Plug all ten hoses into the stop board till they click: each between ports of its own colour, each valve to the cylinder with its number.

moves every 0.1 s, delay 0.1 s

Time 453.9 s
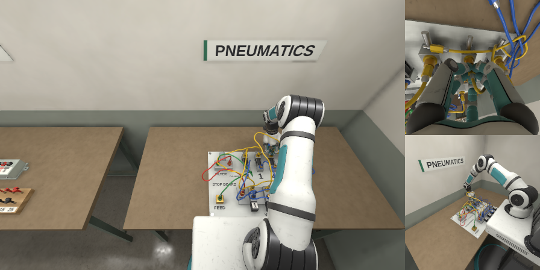C551 R609709393526593473567463435006t500486645i510496646m505507646r494508646l488497647e573580338

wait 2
Rl547513445
hold
R501498498501500502500
R501497498501500503500
R502497498501500503500
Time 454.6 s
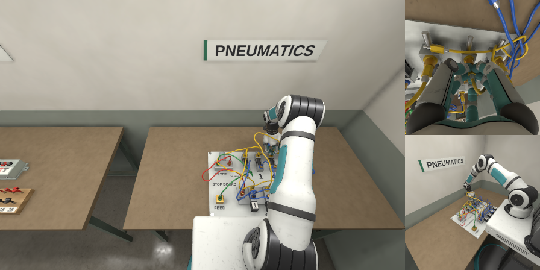C551 R610709393524593473567464435006t500486645i510497645m505507645r494508646l488498647e573580338

R502498499502500503500
R502502498
R502506498
R501509497
R502512497
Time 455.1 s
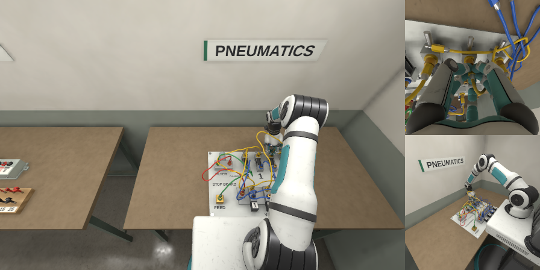C550 R610709393521595476568468435006t500486644i510497645m505507645r494508646l488498646e575579338

R502513497
R502514496
R502515496
R502516496
Rt500533472i458513451m473462447l547511446
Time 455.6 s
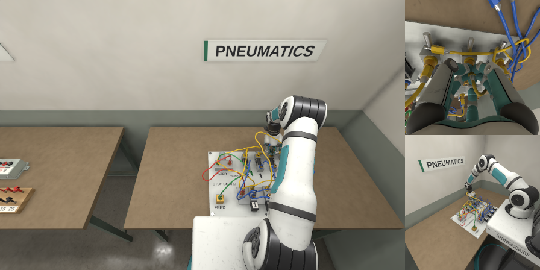C550 R610710394521595476568468434006t500487644i509498645m505508645r494509646l488499646e575581339

hold
hold
R502508497
R501502498
R500499499
R500497499
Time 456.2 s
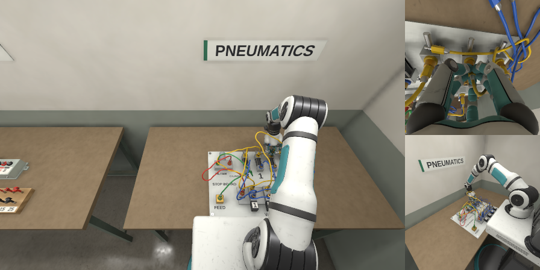C550 R610710393521595475569468435006t500487644i509497644m505508645r494509646l488499646e575580338

R500497499500500500500
Rt500532473i459513454m474463450r526464450l546511449
Rt500528479i464512463m476467460r524467460l542510459
Rt500525482i467511469m478470466r522470466l539509465
hold
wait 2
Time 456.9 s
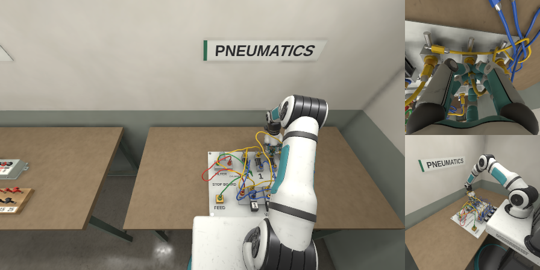C551 R610710393520595475569468435006t500486644i510497645m505507646r494508646l488499647e574580338

hold
R500497500
R500496500
hold
Rt500528479i464512465m477468463r523468463l541510461
Rt500531475i461513459m475466457r525466457l544511455
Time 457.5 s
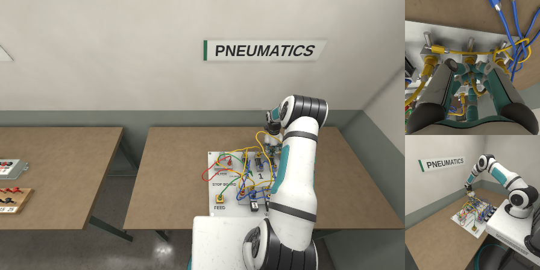C551 R610709393520595475569468435006t500486645i510497645m505507646r494508646l488499647e574580338

Rt500526481i467511469m478471467r521470467l538510466
R500497499t500509494i487504491m491488491r508488491l515504491
Rt500499500i500500501m500500501r500501500l500500501
Ri501500500m500501500l499500500
Rt500500499m500500499r500500499
Rt500500499i500500498m500500498r500500499l501500498
Rt500498499i502500499m501502499r499501499l499499498
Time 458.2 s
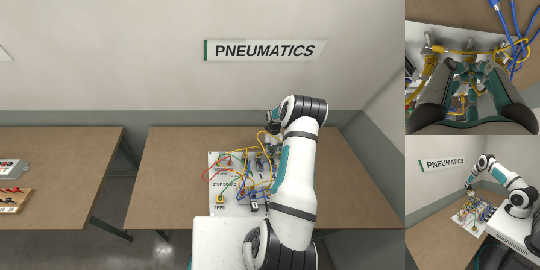C551 R610709393521595475569468435011t500484645i512496646m507509647r492511647l485498648e574580338

Rt500492500i507498500m505508499r496506499l493497498
Rt500489501i509498501m509512500r494508500l491495498
Rt500493502m509513501l492495500
R500498499i505498501m508512501l497497501
R498490501t500497501i506498501m509513501r496505500l496498501
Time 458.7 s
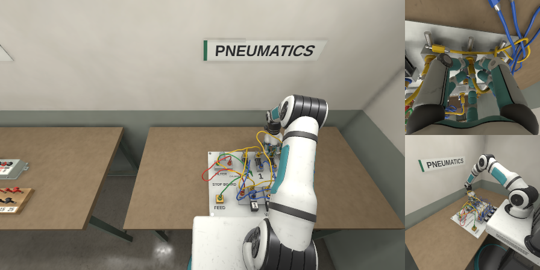C551 R610709393521595475569468435029t500474646i519494646m512516644r488517646l478494645e574580338

R496480504t500493500i508497500m510515501r495507500l494498500
R492468509t500492500i509497500m510515501r495507500l493498500
R488462514t500495500m502503501
R487462522502501501500t500499500m498497501r498503500
R488467528505503503500m496494501
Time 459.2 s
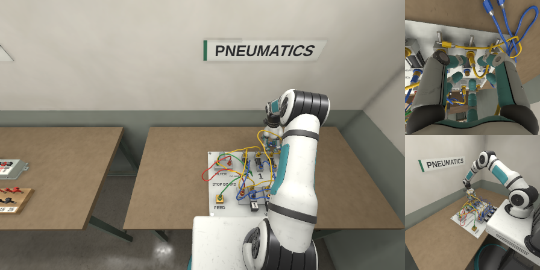C550 R606696398521595475569468435054t500467646i529490646m523533646r482525646l471491646e571574336

R495472534507504505500
R502475537509504506500
R513476532509504506500
R522475525508504505500
R521480516506503504500
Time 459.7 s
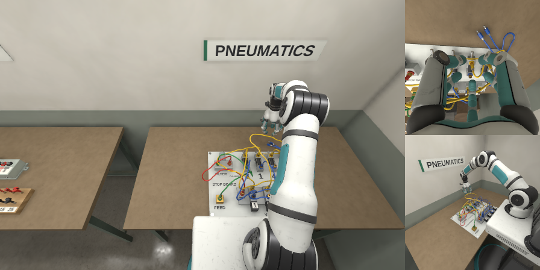C551 R605681416511599487566483427050t500467646i531490646m520527647r481526646l469490646e572575336

R516487508504502502500
R508493503
hold
hold
hold
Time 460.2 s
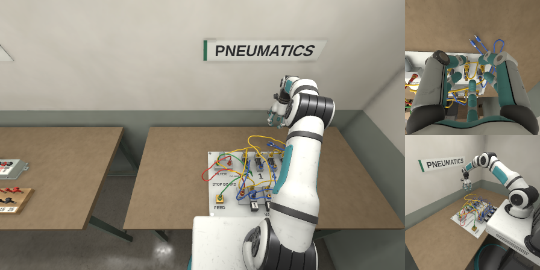C551 R612675422507599493564490424050t500467646i531490646m519527647r481526646l469490646e576577336

hold
hold
R500500498
hold
hold
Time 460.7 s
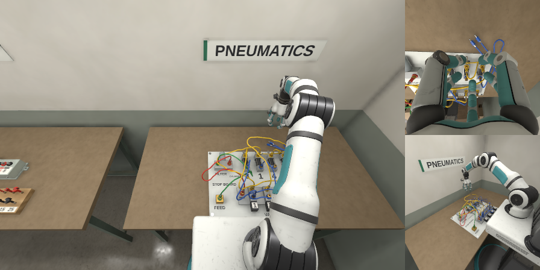C551 R612675422507599493564490424050t500467646i531490646m519527647r481526646l469490646e576577336

hold
R511500497t500503500i497501500m498497500r502498500l503501500
R523501494500499501500t500504500i496502500m497496500r503496500l504501500
R539502490t500504500m497496500l504501500
R552503486501499501500t500504500i496502500m497496500r503496500l504501500
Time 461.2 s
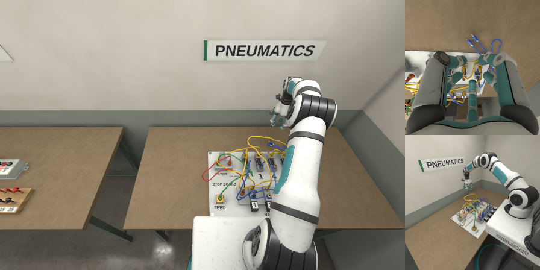C551 R617676421507600493565490424045t500469646i529490646m518525647r482525646l471491646e579578335

R557505481502499501500t500504500i496501500m497496500r503496500l504501500
R556506476502498501500t500503499i495501498m497496498r503496498l505501498
R552506470502498501500t500515493i479506489m487482489r513482489l521507489
R548508463501498501500t500502500i499500500m500499500r500499500l501500500
R542510456501498501500t500508497i490503495m493491495r506491495l510504495
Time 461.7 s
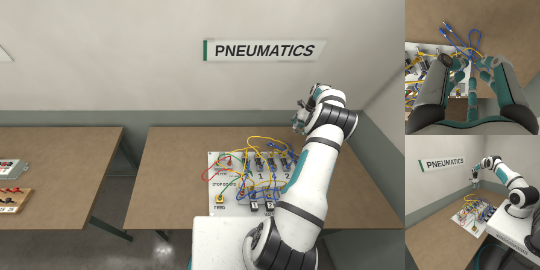C551 R649680407504600496567494426018t500481643i516495642m509513642r491513642l485495642e595582328

R537511452502498501500t500493504i509497505m506508505r494508505l490497505
R534512450502498501500i507498504l493498504
R530514449501498501500t500494503
R524519448501499501500t500498501i504499502
R517525449501499501500r499502501
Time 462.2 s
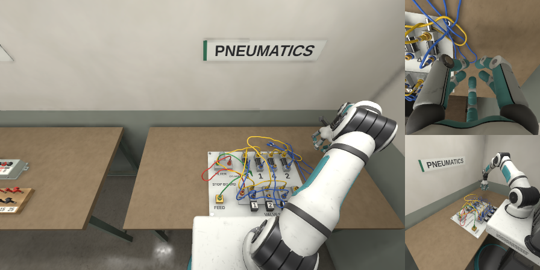C550 R667686384502600498570498428030t500476646i522493646m513518646r487518646l478493646e604577319

R507531453501499501500
R498533459
R494526471500499500500
R495516482500499500500
R497507491
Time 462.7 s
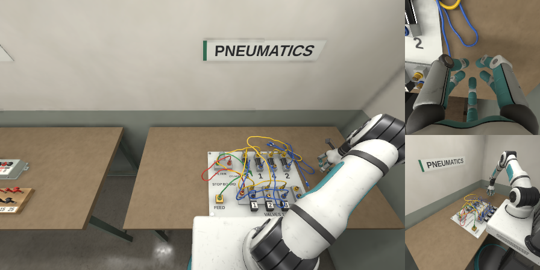C550 R671703361500600500571500430033t500475647i523492647m514519646r486520646l477493647e610575311

R498502497
hold
hold
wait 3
R498498499
hold
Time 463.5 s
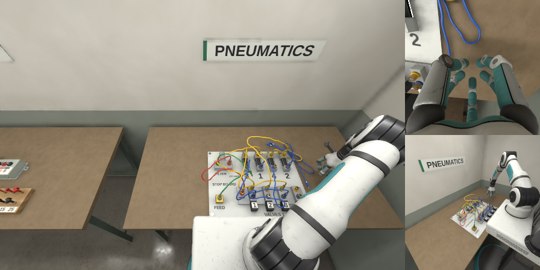C550 R670705359500600500571500430033t500475647i523492647m514519646r486520646l477493647e611575311

hold
hold
R500505504500507500500t500501500i499500500r500499500l501500500
R500512509500514500500t500504498i494502498m497496498r503496498l506502498
R499517511500521500500t500501500i499500500m499500500r501499500l502500500
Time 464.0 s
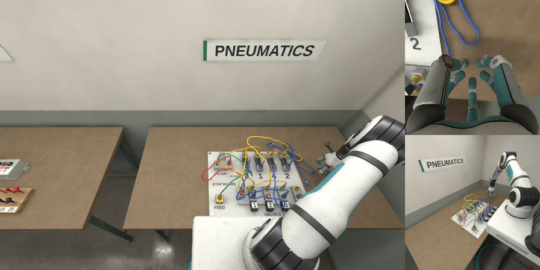C550 R670707361500600500566500425032t500476647i523493647m514519646r486519646l477493647e611576311

R499517511501526500500t500502499i497501499m498498499r502498499l503501499
R499518511501529499500t500505498i494502497m496495497r504494497l507502497
R500519511500528499500t500500501i499500500m501500500r500499500l501500500
R499523511500520500500t500503499i495502498m498496498r503496498l505502498
R499525510500511500500t500497501i504499502m502503502r498504502l495499502
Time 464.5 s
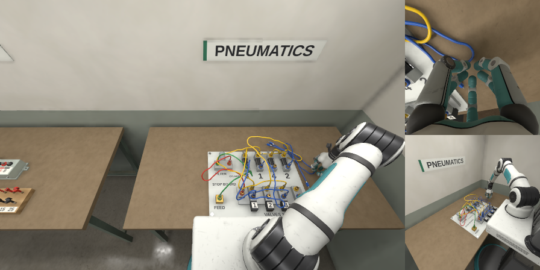C550 R670718367500600500523500403023t500479646i518494645m511516644r489515645l483494645e612586316

R499521505500505500500t500498501r498503502
R499514501m502503502l495498502
R499508499501500499500t500499501
R500503499t500501500i499500500m500500501r500499500l501500500
R500502497t500505500i496501500m498497500r503496500l504501500
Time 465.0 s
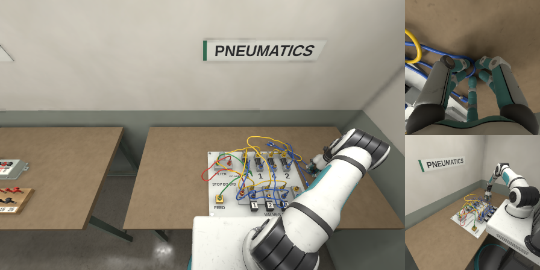C550 R670727370500600500516500401028t500478646i520494646m513518646r487518646l479493646e614596319

R501502496m498497500
R502502496t500505500i496501500m497496500l504501500
R502502496t500505500i496502500m498497500r504497500l504502500
Rt500504500i496502500m498497500r503497500l504502500
Rt500504500i496502500m498496500r503497500l504502500
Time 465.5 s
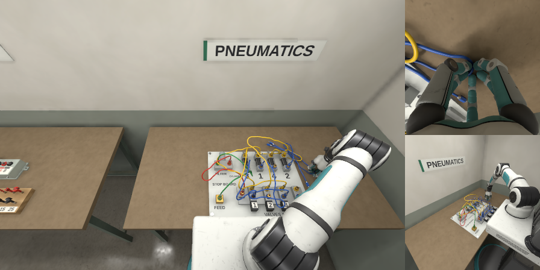C550 R672727369500600500516500401016t500485646i516495646m510514646r490513646l484495646e614596318

Rt500505500i495502500m498496500r503496500l505502500
Ri495502500m497496500r504496500l505502500
Rt500505500i494502499m497496500r504495499l506502499
Rt500505500i492503499m497496500r505494499l508503499
R499504497t500506500i492503498m497496500r506493499l508503498
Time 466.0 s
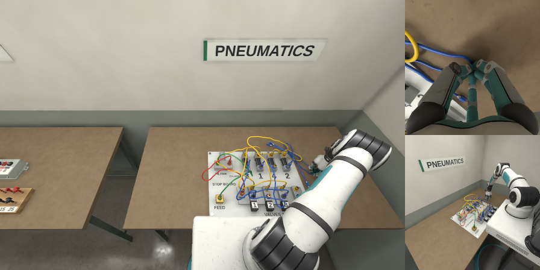C550 R672726369500600501516500401007t500490647i514495648m507509647r492511648l487495648e615596318

R502504494t500507499i496502498m496495502r506492500l509503500
R505505490t500508499m496494501r504495499l511504499
R511505485t500503497m495493499r503498496l508504498
R516507480l505504496
R519507477t500509496i492503496m495494496r508493496l511506494
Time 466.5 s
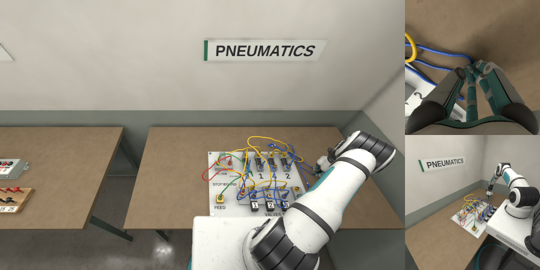C550 R676725366500600501516501401002t500491649i513495649m505505650r492507649l489493652e616596316

R519507476t500514494i486505492m492490492r512488494l518509490
R519506476t500518491i481507488m488485488r515483490l524511487
R519506476t500517491i480507488r515483488l524510486
R519507476t500517490r515484487
R519507476
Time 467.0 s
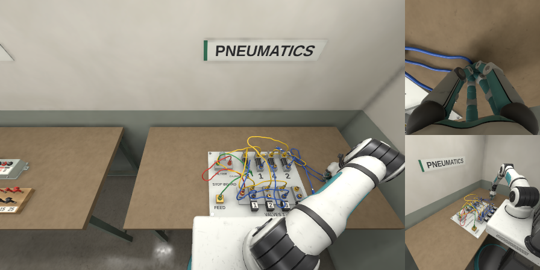C550 R685725356500600501516501401000t500493649i511496648m504505649r493505650l490494652e621597311

R519507475i482506488
R520506475
R520506475
R520506476
R519506476
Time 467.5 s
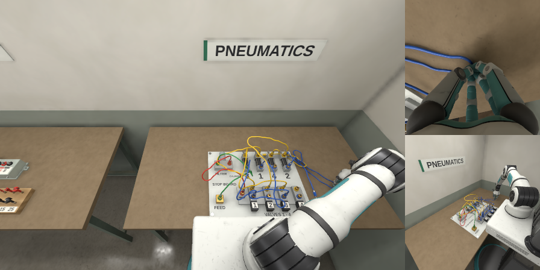C550 R695725346500600501516501401000t500494649i511496648m504505649r493505650l490494652e625600305

R519506476
R518506477
R517506478
R513506482
R509506486
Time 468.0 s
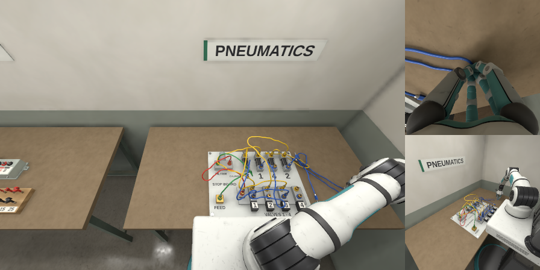C550 R704725337499600501516501401000t500493649i511496648m504505649r493505650l490494652e629604300

R506506490
hold
R501506495m488484488
hold
hold
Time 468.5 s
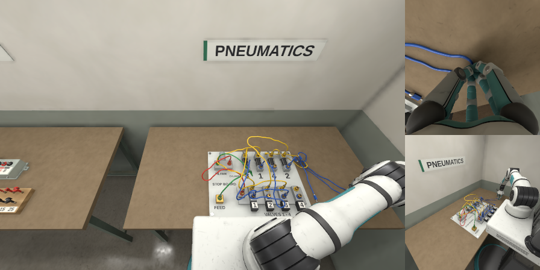C550 R706725335500600501516501401000t500494649i511496648m504505649r493505650l490494652e630606298

hold
hold
R502506493
R504506489
R506506485
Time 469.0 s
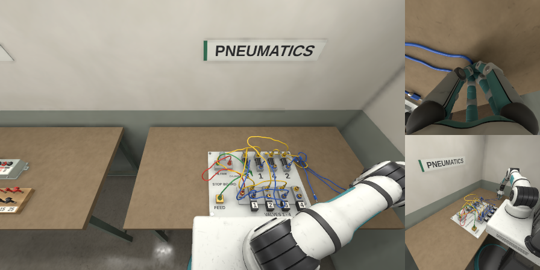C550 R706725334500600501516501401000t500494649i511496648m504505649r493505650l490494652e630606298

R508506481
R510506478
R510506477
R509506477
R509506477
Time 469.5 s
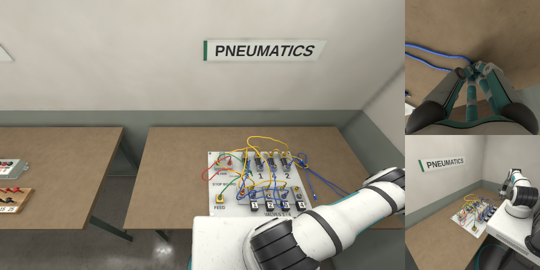C550 R711725326500600501516501401000t500494649i511496648m504505649r494505650l490494652e632607294

R509506478
R509506478
R510506477
R510505477
R509505478
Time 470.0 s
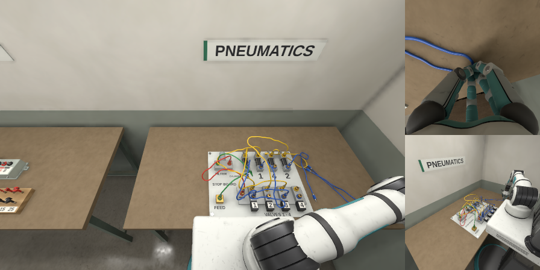C550 R717725315500600501516501401000t500495648i511497648m504505650r494505649l490494651e634610288

R509505479
R508505479
R507505480
R505505485
R503505489
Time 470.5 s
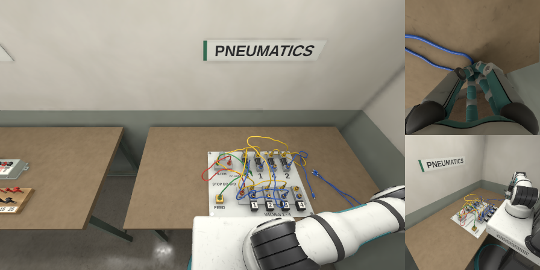C550 R721725308500600501516501401000t500495648i511497648m504505650r494505649l490494652e635613284

hold
R500505495
hold
hold
hold
R497495498t500519488i477507484m484479483r517480483l529513481
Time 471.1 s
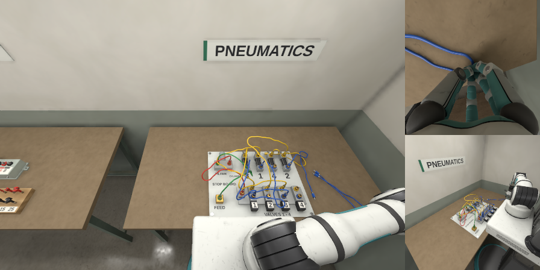C550 R722725306500600501516501401000t500495648i511497648m504505650r494505649l490494652e635615283

R495484500t500524483i470510477m480473475r522474475l536516472
R491466508t500514489i479506484m487482483r516482483l526511481
R485454517t500495496i498500494m500500493r503500493l504503491
R478455528t500482500i511496499m510514498r493513497l486497497
R472464536t500480501i512495500m510514498r492515497l486498495
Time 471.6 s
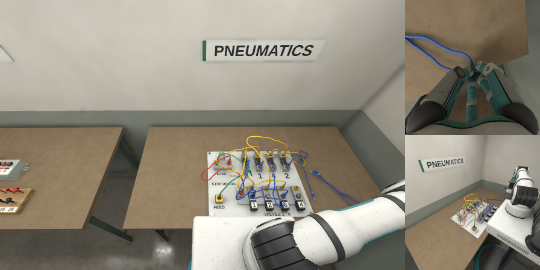C550 R718713310501600500516500401000t500495646i511497646m504506648r493506649l490495650e632599285

R469473542500499501500t500484502r492514499l487498497
R468478544i506498501r495507500l494499499
R467480545r498502501l498499501
R467480545r500500501
R466481545
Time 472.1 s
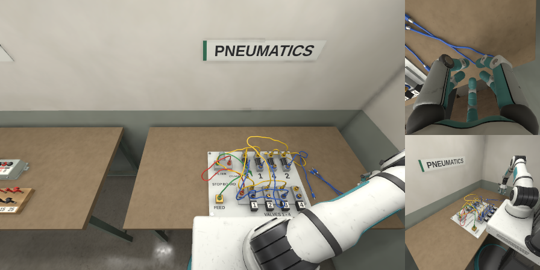C550 R700697335500600500517500401033t500476646i523492646m514519646r485520646l476492646e621579298

R467481545
R467480544
R467480544
R466482544
R466484545500499500500
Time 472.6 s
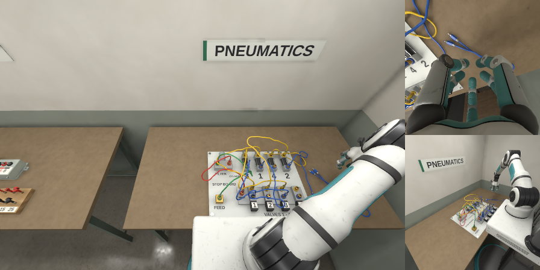C550 R684687358500600500517500401033t500476646i523492646m514520646r485520647l477492647e612573306

R465487545
R464491545
R462495544
R462499543
R461505542
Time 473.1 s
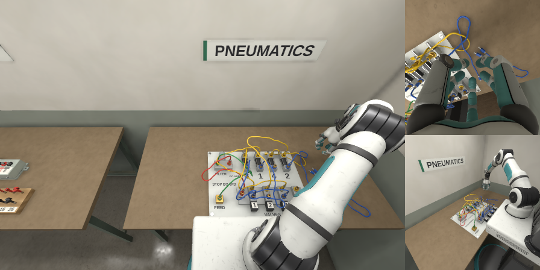C550 R664682384500600500518500402033t500476646i523492646m514520646r486520647l477492647e602572317

R462513540
R467524531
R474532521
R483529511
R491520504
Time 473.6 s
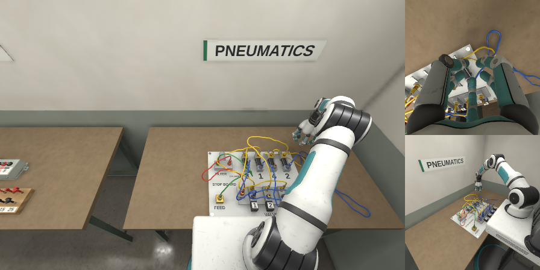C551 R646692403500600499518499402033t500476646i523492646m514520646r486520647l477492647e595581328

R497509500
hold
R499499499
hold
hold
hold
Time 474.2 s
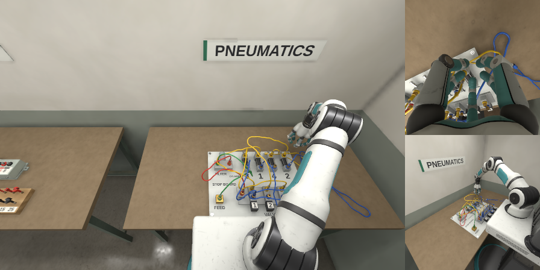C550 R643698404500600500518500402033t500476646i523492646m514520646r486520647l477492647e595584330

R501506497
R502514496500502500500
R502522495500504500500
R502527494500504500500
R502528494501504500500
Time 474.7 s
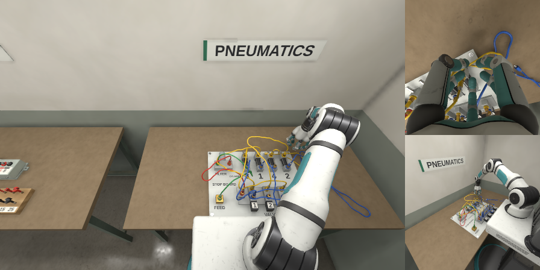C550 R644706403500600500514500401033t500476646i523492646m514520646r486520647l477492647e596587331

R502528494501504500500
R501526495
R500523497
R500516499
R499510499
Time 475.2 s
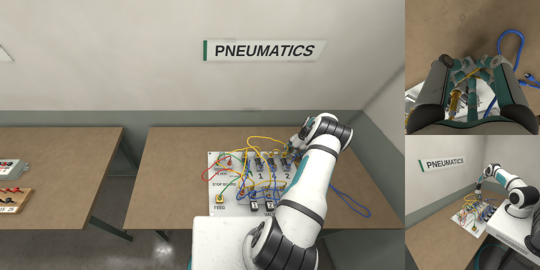C550 R645720401500600500510500400033t500476646i523492646m514520646r486520647l477492647e598597332

hold
R499500499
Rt500501500i499500500m499499500r501499500l502501500
Rt500504500i496501500m498497500r503496500l505502500
hold
Rt500504500i496501500m498496500r503496500l505502500
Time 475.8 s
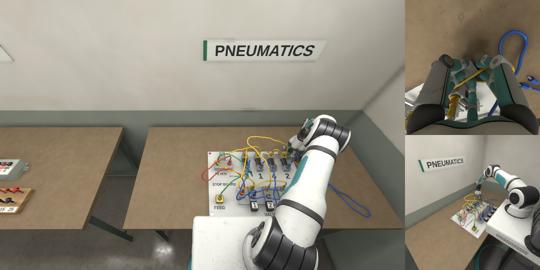C550 R645722401500600501510501400031t500477646i522493646m514519646r486519647l478493647e599599332

Rt500504500i495502500m497496500r503496500l505502500
Rt500504500r503496500l505502500
Rt500504500i495502500m497496500r503496500l506502500
Rt500504500i495502500m497496500r503495500l506502500
Rt500504500i494502499m497496499r504495499l506502499
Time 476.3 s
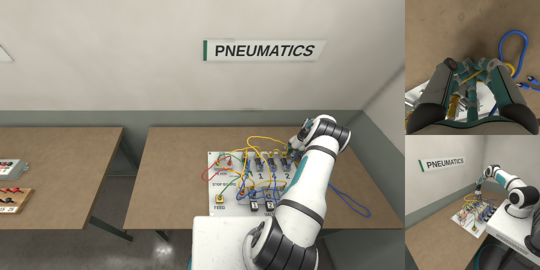C550 R645722401500600501510501400018t500483646i517494647m510515647r490514647l485495647e599599332

Rt500504500i493503499m496495499r504494499l507502499
Rt500504500i493503499m496494499r505494499l508503499
Rt500504500i492503498r505494498l509504500
Rt500505500i497502498m495493499r502497498l504502498
Rt500505500m497497498
